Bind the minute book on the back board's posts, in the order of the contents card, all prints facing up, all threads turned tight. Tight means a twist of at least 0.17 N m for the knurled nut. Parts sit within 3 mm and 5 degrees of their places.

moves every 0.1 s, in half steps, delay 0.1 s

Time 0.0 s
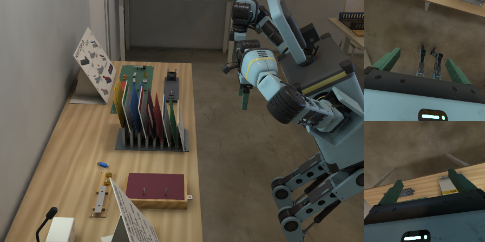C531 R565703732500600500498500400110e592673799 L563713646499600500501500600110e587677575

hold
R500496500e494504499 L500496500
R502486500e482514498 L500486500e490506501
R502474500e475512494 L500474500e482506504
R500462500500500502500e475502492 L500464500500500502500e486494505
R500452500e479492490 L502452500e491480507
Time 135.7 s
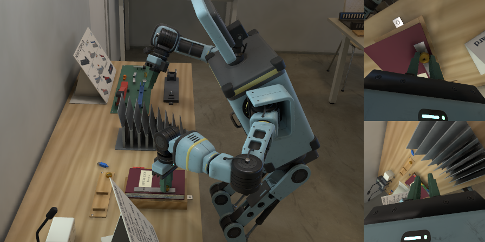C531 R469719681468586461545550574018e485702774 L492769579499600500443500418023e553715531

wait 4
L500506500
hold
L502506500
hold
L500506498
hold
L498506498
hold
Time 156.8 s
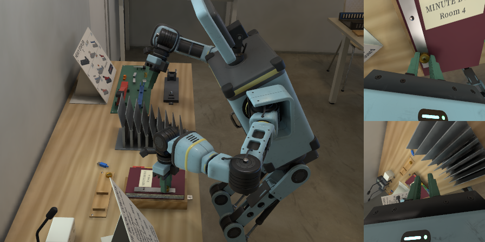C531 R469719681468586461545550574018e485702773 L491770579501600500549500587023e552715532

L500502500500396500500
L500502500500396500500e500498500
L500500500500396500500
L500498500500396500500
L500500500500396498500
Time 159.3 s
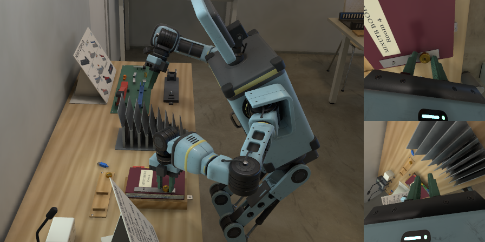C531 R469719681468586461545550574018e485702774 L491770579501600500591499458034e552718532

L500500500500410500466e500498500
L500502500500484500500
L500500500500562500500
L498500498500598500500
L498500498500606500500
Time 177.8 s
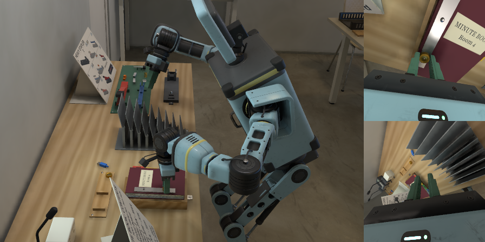C531 R469719681468586461545550574018e485702774 L492771579501600500487500599023e552716532

hold
hold
hold
hold
L500500500500498500517
L500496500
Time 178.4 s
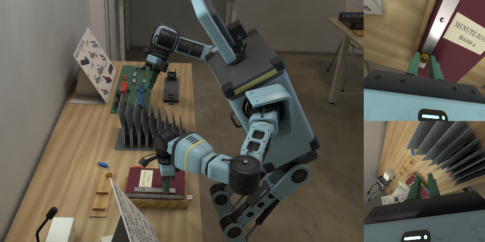C531 R469719681468586461545550574018e485702774 L492771579501600500484500599023e552716532

L496486502500498500500
L492474505500496500500
L477464516500490500500
L457460528500482500500
L436466541500478500500
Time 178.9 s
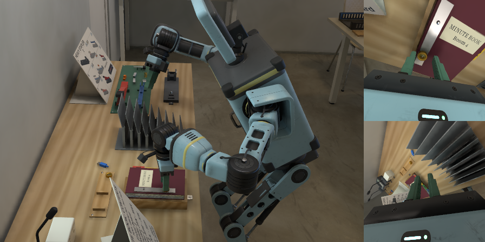C531 R469719681468586461545550574018e485702774 L490767580501600500482500598040e549715533

L423474550500476500500
L419484555500476500500e415492551
L417492555500478500500
L415500555500478502500
L417508555500476502500
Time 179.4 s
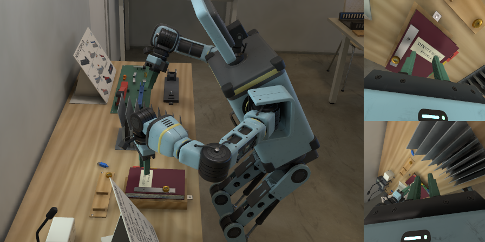C531 R469719681468586461545550574018e485702774 L469759594501600500459500591040e528714545

L417514555498476502500
L417520555498478502500
L419530553500478502500
L423540550500476502500
L434550540500476502500
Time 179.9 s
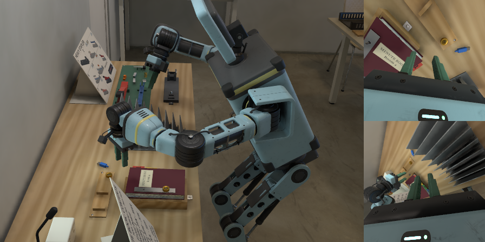C531 R469719681468586461545550574018e485702774 L446764610501600500440501580040e509716566

L447558533500478502500
L468556519500478502500
L485546509500478502500
L494526501
L498510500500496502500
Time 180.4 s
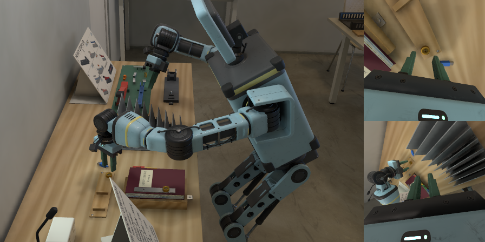C531 R469719681468586461545550574018e485702774 L435776617501600500425501567040e502721581

hold
hold
L500512498
L498522498
L498526498
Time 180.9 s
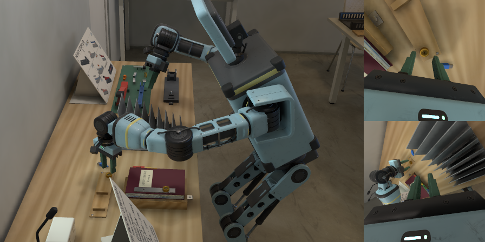C531 R469719681468586461545550574018e485702774 L434779617500600500423500564040e503722581

L498524500
L500522500
L500518500
L500510500
hold
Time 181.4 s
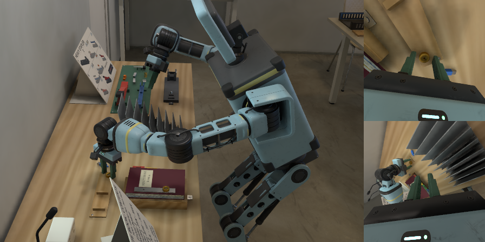C531 R469719681468586461545550574018e485702774 L434785617500600500423500564040e503725582

hold
L500500498500500500460
hold
L500500500
hold
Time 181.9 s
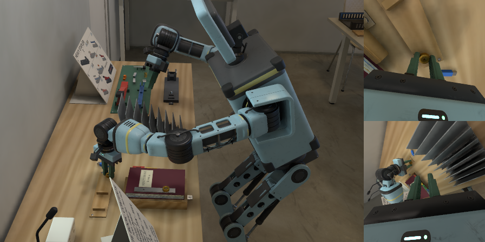C531 R469719681468586461545550574018e485702774 L434786617500600500423500564024e503725582

hold
hold
L500492500
L500480500
L502460498500494500500
L505442494500486500500
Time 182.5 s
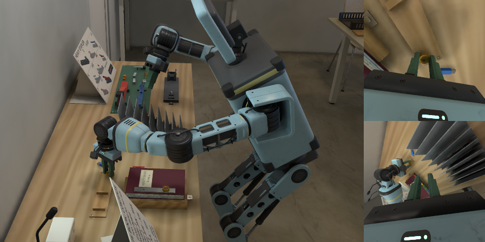C531 R469719681468586461545550574018e485702774 L434783617500600500423500563023e503724582

L513432485500480500500
L525428472500478498500
L538436457500478498500
L549448446500476500500
L556464439500476500500
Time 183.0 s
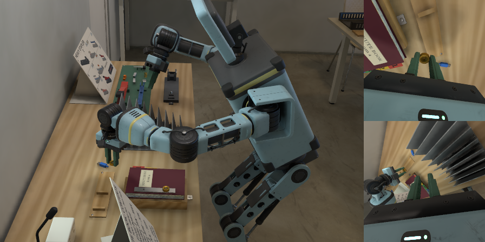C531 R469719681468586461545550574018e485702774 L440765609500600500412500547023e506717572

L560476435500478498500
L562486433500478498500
L560494433500478498500
L560500433500478498500
L562506433500476498500
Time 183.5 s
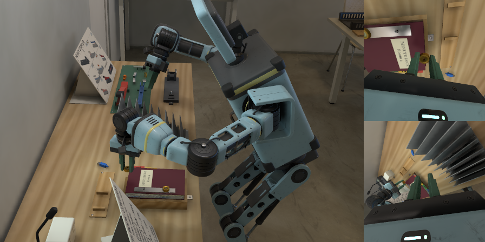C531 R469719681468586461545550574018e485702774 L455760593499600500404500529023e520715552

L558510435500476500500
L551514442500478500500
L540518455500478498500
L527520472500478498500
L513516485500482500500
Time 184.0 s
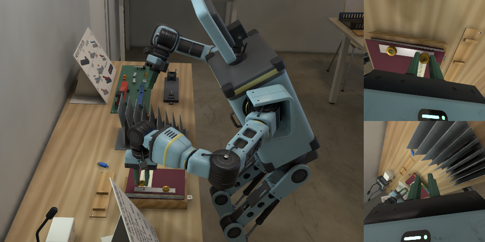C531 R469719681468586461545550574018e485702774 L470764576500600500400500505023e537717539

hold
hold
hold
L500500502
L501502506
L501502510
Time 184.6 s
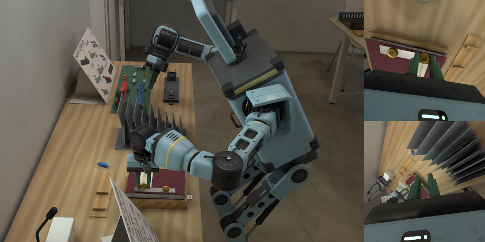C531 R469719681468586461545550574018e485702774 L471766575500600500400500499023e539717538

L501502512e496494502
L501504512
L499504512
L499506510
L499508506
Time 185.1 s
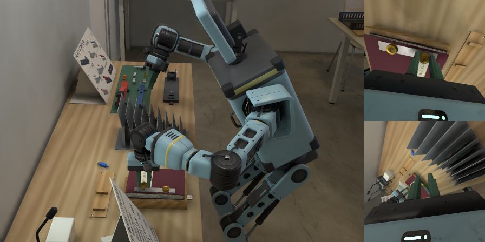C531 R469719681468586461545550574018e485702774 L472767579500600500400500499023e538717539

L500510502
L500510500
L500510500
L500510500
L500512500
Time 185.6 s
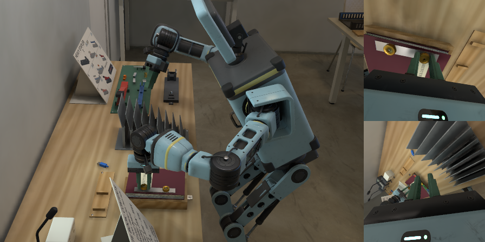C531 R469719681468586461545550574018e485702774 L472769579500600500400500499023e538718539

L500512500
L500500500
hold
hold
hold
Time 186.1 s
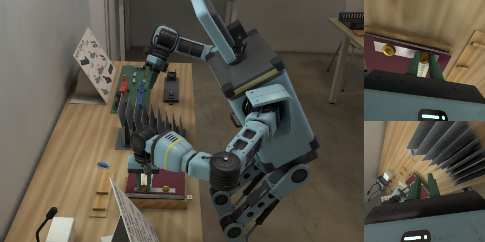C531 R469719681468586461545550574018e485702774 L472770579500600500400500499023e538719539

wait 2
L500500500500544500500
L500500500500586500500
L500500500500600500500
L502500500500602500500
L502500498500604500500
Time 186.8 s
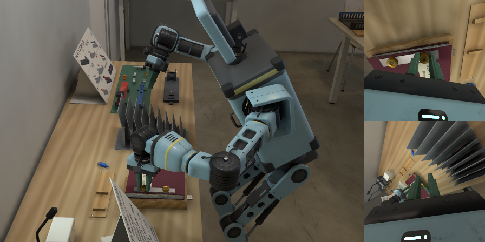C531 R469719681468586461545550574018e485702774 L471770579500600500412500548023e538719539

L502500498500604500500
L502500498500602500500e498490500
L502500500500602500500
L502500498500604500500
L502500498500590500511
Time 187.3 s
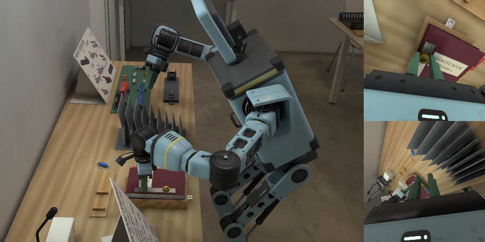C531 R469719681468586461545550574018e485702774 L471770579500600500482500598023e538717539

L502500498500514500500
L500500498500434500500
L500500500500398500500
L500500502500392498500e500500500
L500500500500392500500
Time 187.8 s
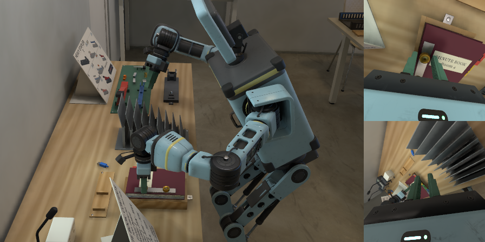C531 R469719681468586461545550574018e485702774 L472770579500600500484500599034e538718539

L498500500500392500500
L500500500500392500500
L500500500500392500500e500498500
L500500500500392500500
L500500500500392500500
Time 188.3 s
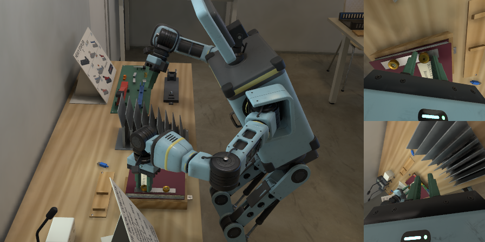C531 R469719681468586461545550574018e485702774 L472770579500600500407500537034e538719539

L500500500500392500500
L500500500500392500500
L500500500500392500500
L500500500500392500500e502498498
L500500500500392500500
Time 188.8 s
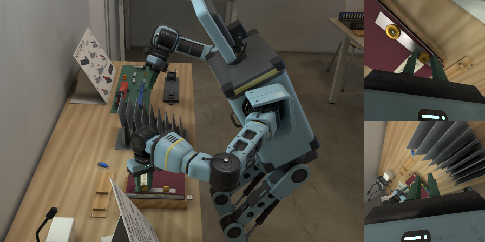C531 R469719681468586461545550574018e485702774 L471770579500600500420500440034e538720539

L500500500500392500500
L500500500500392500500
L500500500500392500500
L500500500500392500500
L500500500500392500500e500500500
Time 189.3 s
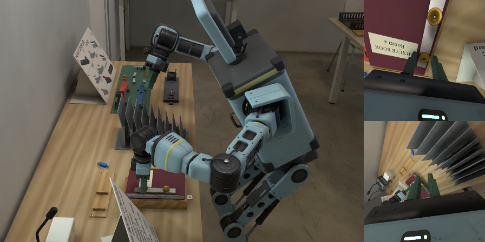C531 R469719681468586461545550574018e485702774 L472770579499600500510500401034e538721539

L500500500500392498500
L500500500500392498500
L500502500500392500500
L500500500500392500500
L500500500500392500500e500502500
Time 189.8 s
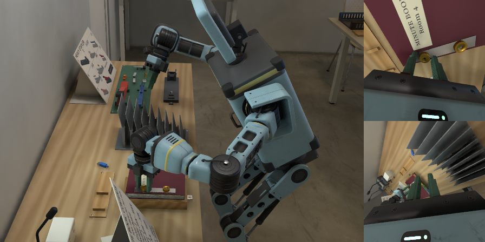C531 R469719681468586461545550574018e485702774 L471770579500600500591500458034e538722539

L500500500500392500500
L500500500500392498500
L500500500500406498466
L500500500500482500500
L500500500500564500500e500492498
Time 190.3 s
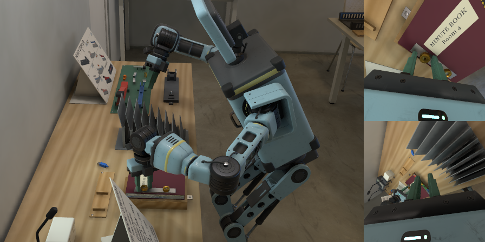C531 R469719681468586461545550574018e485702774 L472770579500600500585500552033e538724540

L500500500500602500500
L500500500500608502500
L500500500500608502500
L500500500500610500500
L500500500500610500500
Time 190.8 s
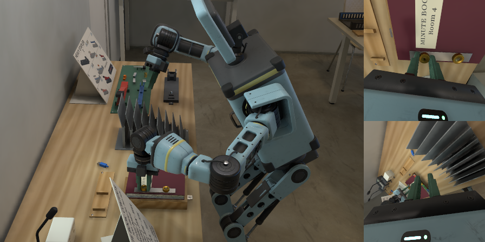C531 R469719681468586461545550574018e485702774 L472770579500600500596500472024e538722539

L500500500500608502500e500488498
L500500500500608502500
L500500500500608500500
L500500500500608500500
L500500500502608500500
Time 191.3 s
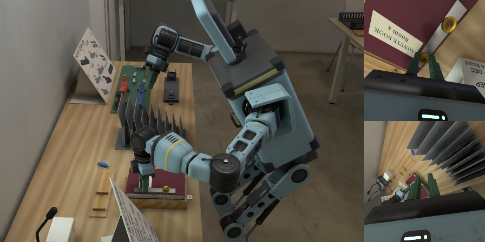C531 R469719681468586461545550574018e485702774 L472770579500600500535500406024e538721539

L500500500502608500500
L500500500500608500500
L500500500500608500500e500490498
L500500500502608500500
L500500500502608500500
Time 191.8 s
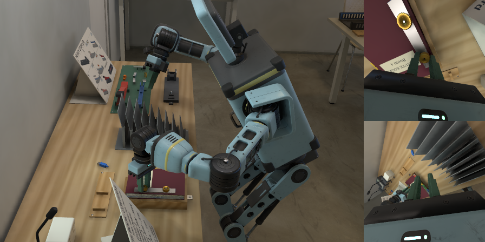C531 R469719681468586461545550574018e485702774 L472770579500600500430500428024e538720539

L500500500500608500500
L500500500500608500500
L500500500500608500500
L500500500500608500500e498490500
L500500500500608500500
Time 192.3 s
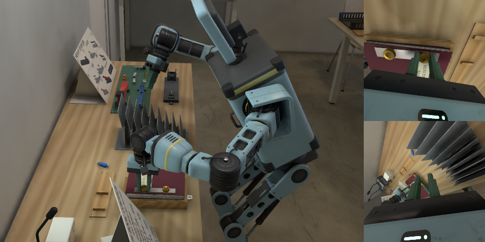C531 R469719681468586461545550574018e485702774 L472770579500600500401500513024e538719539

L500500500500608500500
L500500500500610500500
L500500500500610500500
L500500500500608500500
L500500500500608500500
